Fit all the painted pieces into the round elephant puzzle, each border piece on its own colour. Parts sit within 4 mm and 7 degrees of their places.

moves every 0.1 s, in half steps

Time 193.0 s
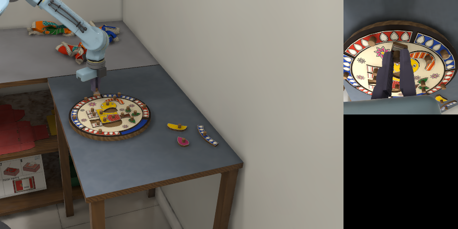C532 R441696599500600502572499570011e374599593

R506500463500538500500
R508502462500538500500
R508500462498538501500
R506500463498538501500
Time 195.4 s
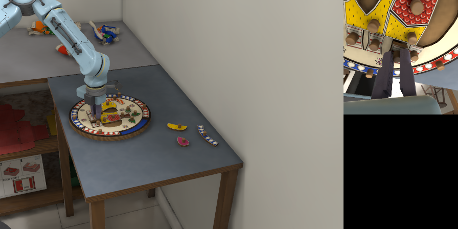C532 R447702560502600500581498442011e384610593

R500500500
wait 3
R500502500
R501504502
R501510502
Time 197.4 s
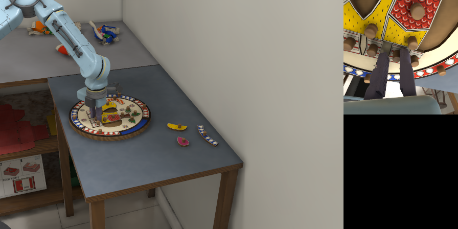C532 R447704560502600500581498442018e385611594

R508468498502502499500
R538466494506510495500
R572474491512518489500
R591486490518522487500
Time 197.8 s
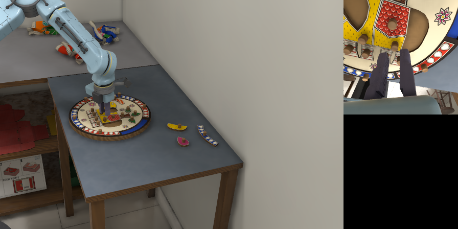C532 R458698559508599506576498435018e388609590

R599494488521524483500
R604500488520526481500e552536469
R602502489517526480500
R598502491516524478500
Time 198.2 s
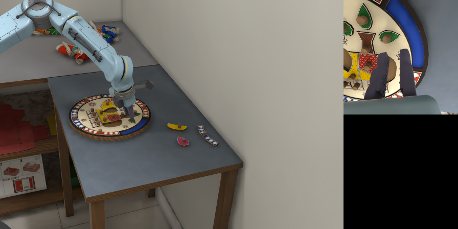C532 R480697556523596517562499421018e399616582

R599502488516526478500
R601502487513526478500
R602502489513524478500
R601500487512524476500
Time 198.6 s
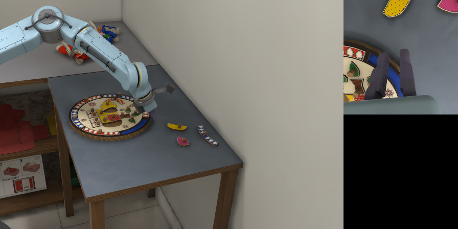C532 R501697554541589521546499411018e408626576

R603500486512526476500
R600500490510526475500
R604502488509526473500e534568469
R599502488507524474500
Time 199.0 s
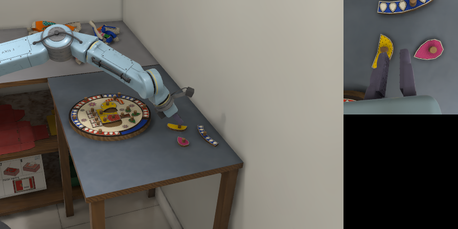C532 R523697551560579517528499404018e416638568

R595502488505524475500
R584502489506522477500
R572508493504518480500
R553514494502512486500
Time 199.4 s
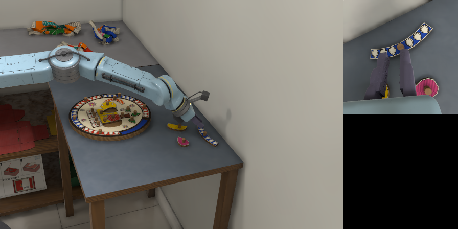C532 R540698549572569510514499401018e422652558

R535520498501508488500
R518514500
R507508501
hold
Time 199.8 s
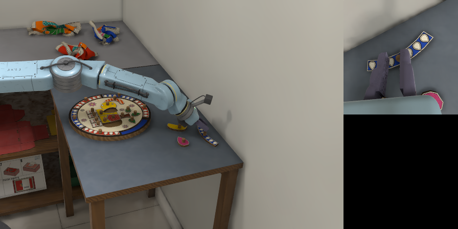C532 R543701549575566508511499401018e424658553

hold
hold
R498500501
hold
R500500500
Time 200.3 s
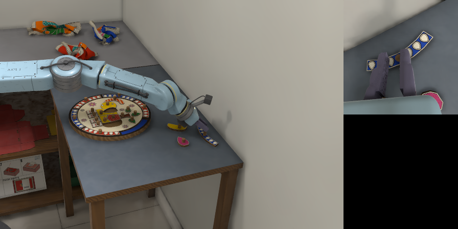C532 R543701549575566508511499401018e424658553

hold
R500504500
R500516500
R500528500502500499500
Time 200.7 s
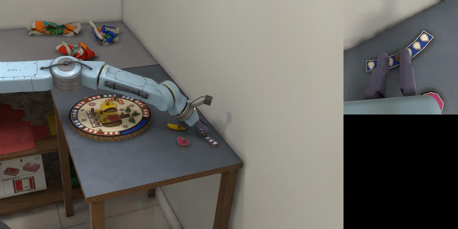C532 R543702549575566508511499401018e424659553

R500524500
R500512500
R500504500
hold
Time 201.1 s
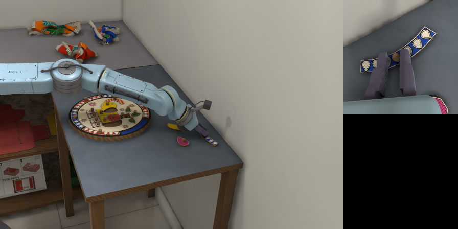C532 R543706549575565508511500401018e424661552

R500500500501500502482
hold
hold
hold
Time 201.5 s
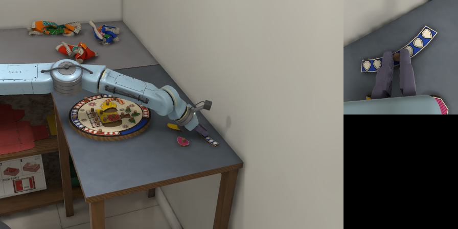C532 R543706549575566509511500401011e424661552

hold
hold
R500478500
R497454499500498500500
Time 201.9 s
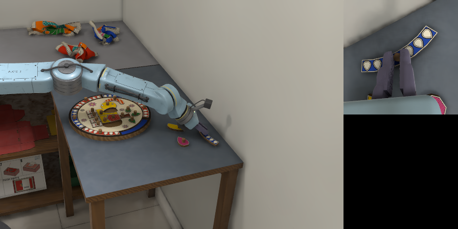C532 R543703549575566509512500401010e424660552

R485446501500486500500
R472456503500472500500e493442521
R467474505500466500500
R464492505501464502500
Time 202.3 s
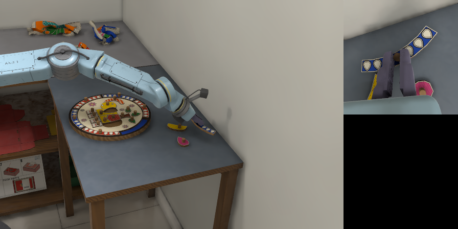C532 R537695549572566523531500405010e423648556

R465500506501462502500
R464500505500462500500
R462500506500462500500
R462500504501462502500
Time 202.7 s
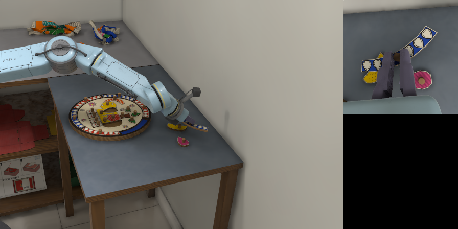C532 R529695551562566542556500417010e422642554

R463500503501464502500e504492482
R463500503500464500500
R463502503500462500500
R463500503501462502500
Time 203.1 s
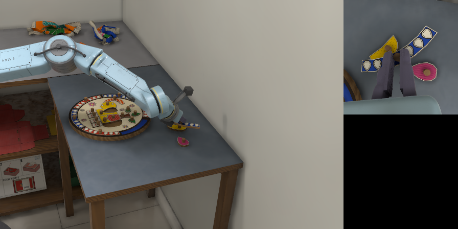C532 R521695551548566558577500436010e423639550

R463500503499462503500
R462500504498462501500
R462502504500462500500
R462502501500462500500
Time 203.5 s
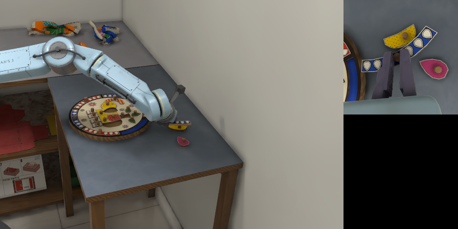C532 R513695552531566569591499460010e424639545

R463500503501462502500
R462500504499464503500
R462502504498464501500
R462500504500462500500e504514487
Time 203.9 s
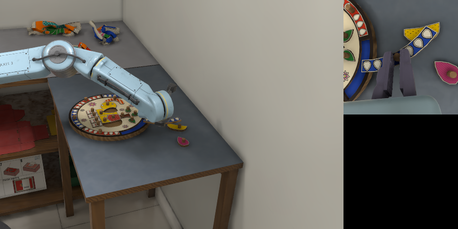C532 R505695553511567574599499486010e424639540

R462500501500462500500
R462500504500462500500
R462498504500462500500
R462500504500464500500
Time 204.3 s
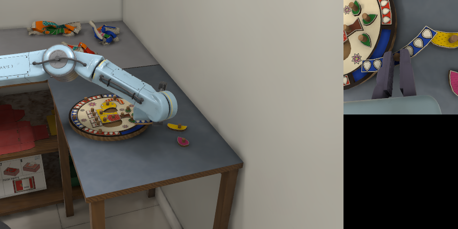C532 R496695554490567574599499515010e425641537

R462500504501464502500
R462500504500464500500
R462500501500464500500
R463500503500464500500
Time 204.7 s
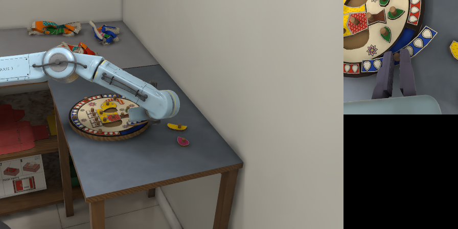C532 R488695554470567568591499540010e425642536

R468504503498468501500
R472510503498474501500
R481520503500482500500
R489528501500490500500
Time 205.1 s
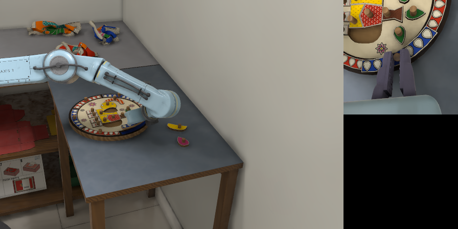C532 R483698555459567562583500556010e426643536

R496520500
R498510501
R500502500
hold
hold
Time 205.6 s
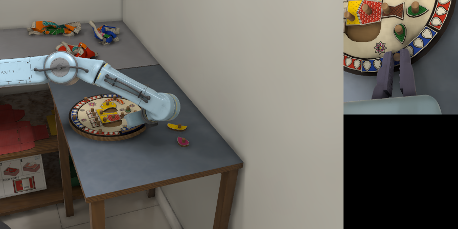C532 R482700555458567561583500556010e426645536

hold
R500504500
R500508500
R500512500
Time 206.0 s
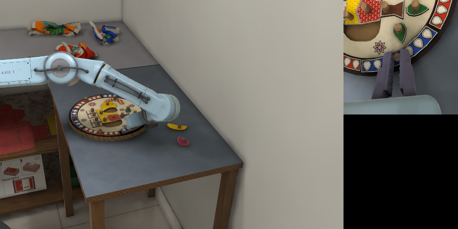C532 R482701555458567561583500556010e426645536

R500512500
R500510500
R501506502
hold
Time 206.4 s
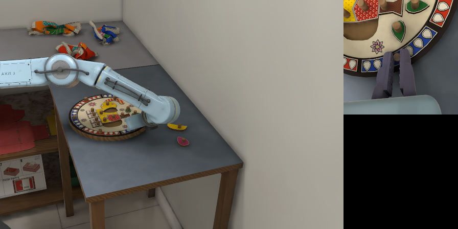C532 R482703555458567561583500556010e426647536

hold
hold
R500502500500500500510
R500502500500500500508
hold
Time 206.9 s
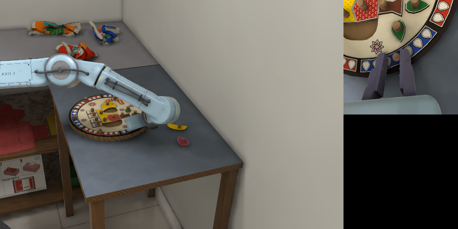C532 R482703555458567561583500556018e426647536

hold
hold
hold
R502482499
R505468502500502500500
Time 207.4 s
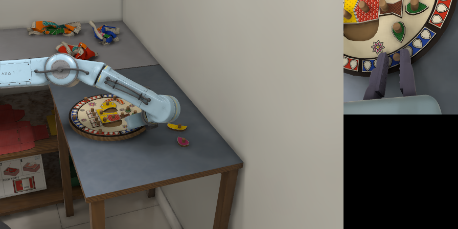C532 R483701555459567561583500556018e426646536

R520468504500514500500
R534482505500526500500
R543492505500532500500
R546496506500534500500
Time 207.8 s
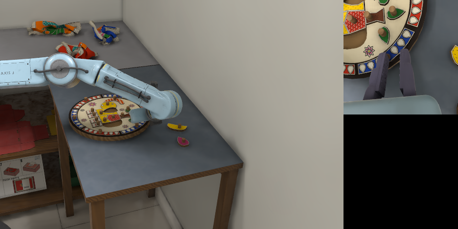C532 R490697556471567568592500539018e426646534

R546500506502534499500
R547500505502536499500
R548502507500536500500
R547502508500536500500e500506509
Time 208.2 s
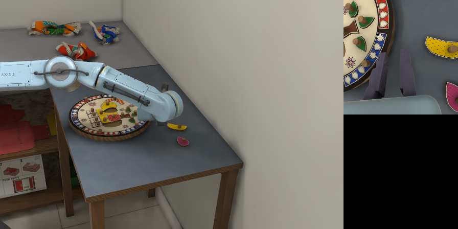C532 R500697558490567574599500514018e427648533

R546500506500536500500e500504513
R546500506499536498500e500496513
R547500505501536497500
R546500506502534499500
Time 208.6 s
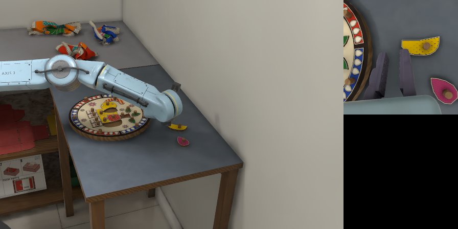C532 R510697559510566574599499487018e426649535

R544500507500534500500
R541502506499534498500
R537506506499530498500
R531510504499524498500
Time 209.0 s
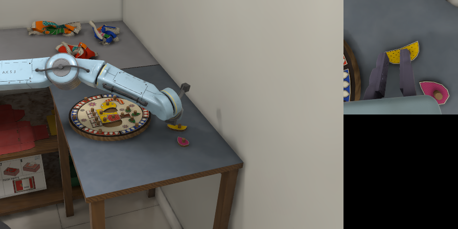C532 R519698560527566570594499465018e426648538

R524516503500518500500
R514520502500512500500
R509518500
R503508501
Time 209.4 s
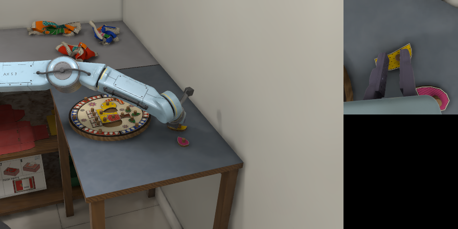C532 R522701561532566568591499458018e426651538

hold
hold
hold
R500506500
R501512502501500502500
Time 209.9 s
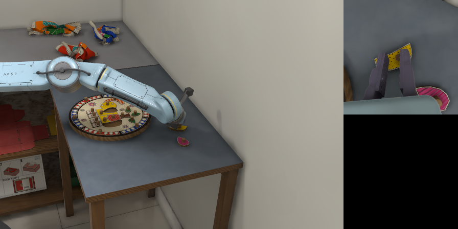C532 R522702561532566568591499458018e426652538

R501518502
R500522500
R500518500
R500510500
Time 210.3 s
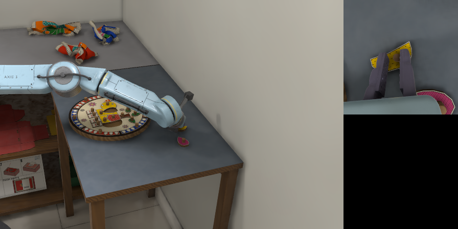C532 R522706561531566568591500458018e427655537

R500504500
hold
hold
R499500498500500500482
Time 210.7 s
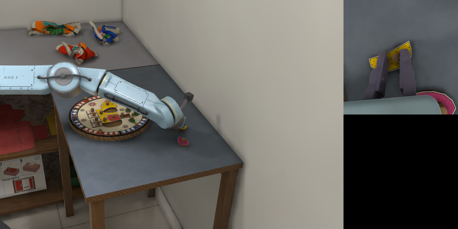C532 R522706561531566568591500458018e427655537

hold
R500500500
hold
hold
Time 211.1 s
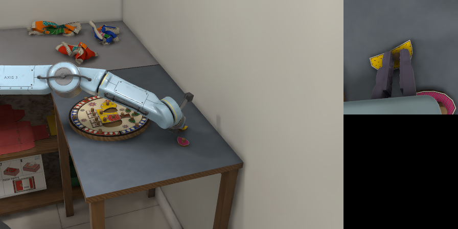C532 R522706561531566568591500458011e427655537

hold
R500476500
R494454501500498500500
R466450499498490501500
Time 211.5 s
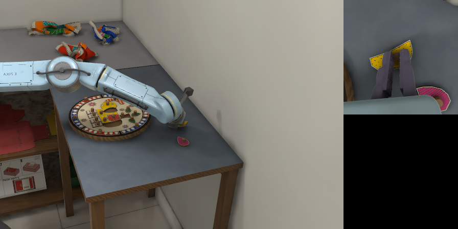C532 R520700561531566568591500460011e426651538

R438460498498480501500e487424540
R419470499500472500500
R400486497501466502500
R388498496501462502500
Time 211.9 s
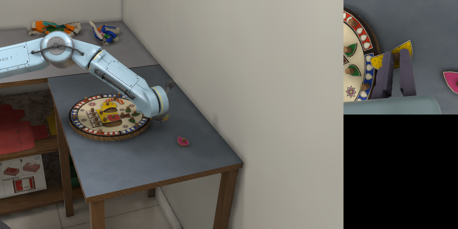C532 R502695560516566573598500479011e422634546

R385500498501460502500
R384500496498460501500
R388500496498460501500e477446507
R394502495501462502500e479454504
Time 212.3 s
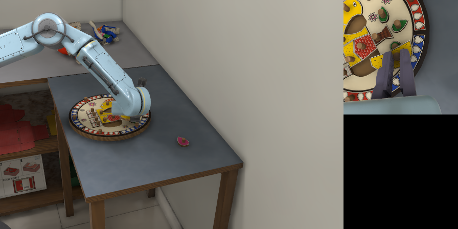C532 R478695559495567574600499507011e417620548

R408506495501468502500
R430516495498476501500
R457526499498484501500
R479526499
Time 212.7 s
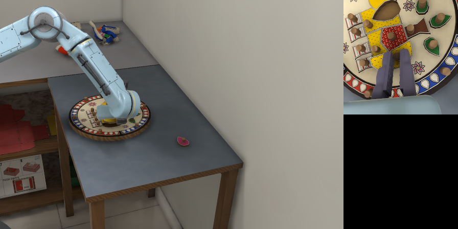C532 R465699558484567572597500522011e415615548

R492516497
R498506501500498500500
hold
hold
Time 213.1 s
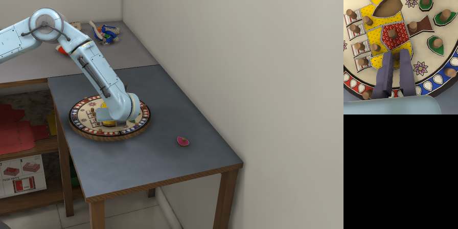C532 R464700558483567572597500523011e415616548

hold
R500502500
R500506500
R500510500
R500512500
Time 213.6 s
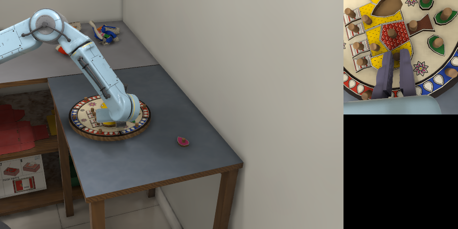C532 R465702558483567572597500523011e416617548

R500510500
R502506499
hold
hold
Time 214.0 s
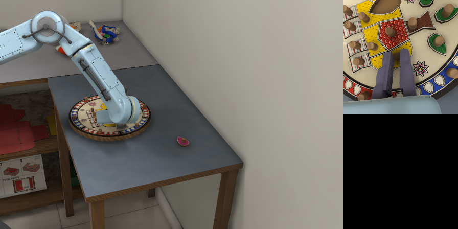C532 R465703558483567572597500523011e416618548

R500500500500502500510
R500500500500502500507
hold
hold
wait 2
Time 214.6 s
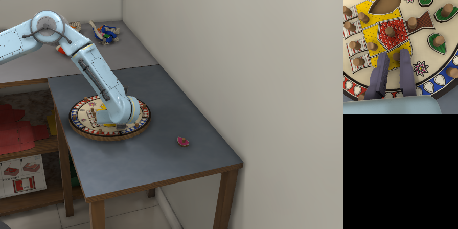C532 R465703558483567572597500522018e416618548

R502484499
R508468498500502500500
R537470488500512500500
R570482478500526500500
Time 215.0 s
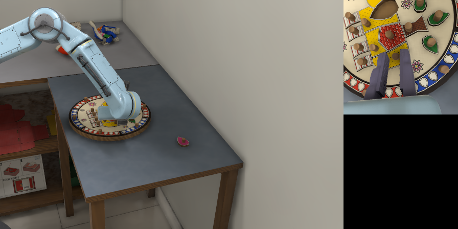C532 R468698557486567573598500519018e415616547

R590494470500534500500
R596498467502536499500
R596502467501536497500e523552484
R597502467499536498500
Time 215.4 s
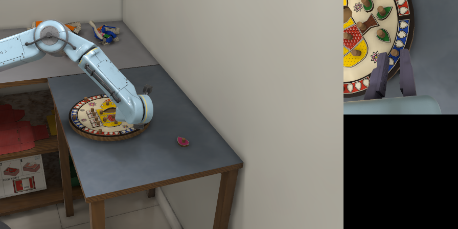C532 R488697550505567574600500493018e420625543

R595502470499536498500
R596500467501538497500
R594502468501536497500
R592502469500534500500
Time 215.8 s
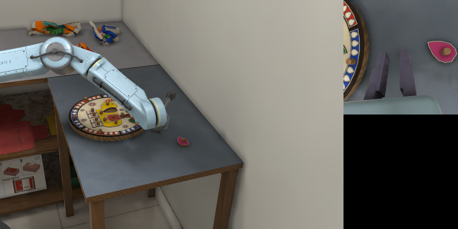C532 R508697544524566571595499468018e424637537

R580506473500532500500
R569510476501528497500
R549516482501520497500
R533520486499514498500
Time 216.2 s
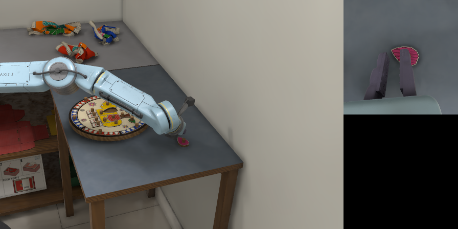C532 R523699539537566565587499451018e427649529

R517516494
hold
hold
hold
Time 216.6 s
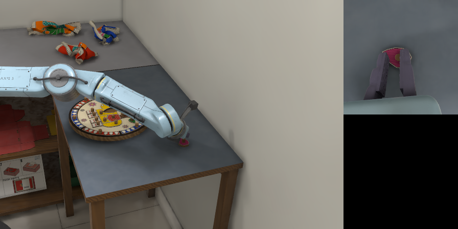C532 R525701538540566563585499448018e427652527

R500508500501500502500
R500514500
R502520499
R501518502
